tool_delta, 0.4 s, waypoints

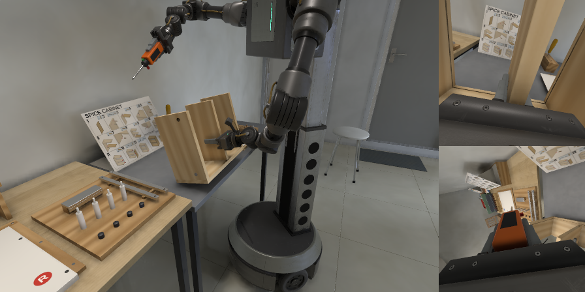R -297 37 1101, -39 57 -72, 28 82 50, 42. L -58 394 959, -86 22 47, 48 -1 88, 16. Base. Camera 1279, -1 40 91, 100 3 0

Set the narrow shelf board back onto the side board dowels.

R499500498500500500490 L490503502500525500484 B500500500
